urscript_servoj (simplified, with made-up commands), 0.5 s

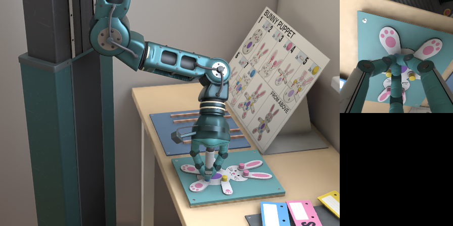R joints -35 -16 90 -40 -84 -73, 259 40 40, 0 0 -100, -44 90 0, 0, tips 0 -8 153, 7 4 154, -7 4 154. Torso joints 835. Base. Camera 722 -1007 831, -42 77 -48, 87 49 3
servoj([-0.6116, -0.2790, 1.5695, -0.6929, -1.4580, -1.2714])
rq_move(255)
set_thumb([0.000, -0.008, 0.153])
set_index([0.007, 0.004, 0.154])
set_middle([-0.007, 0.004, 0.154])
set_torso([0.835])
set_base([0.000, 0.000, 0.0000])

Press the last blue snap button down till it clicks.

servoj([-0.6047, -0.2564, 1.4950, -0.6974, -1.4151, -1.2443])
rq_move(170)
set_thumb([0.000, 0.026, 0.127])
set_index([-0.032, -0.019, 0.113])
set_middle([0.034, -0.020, 0.111])
set_base([0.000, 0.000, 0.0002])
